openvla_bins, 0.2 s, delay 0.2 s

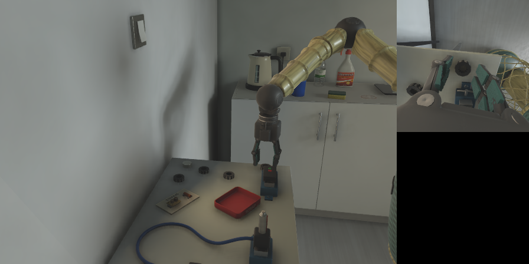R 239 99 1176, 3 92 38, 92 13 -37, 54. Camera 1391, -3 -92 -39

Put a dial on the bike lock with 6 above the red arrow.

128 130 128 128 129 128 32
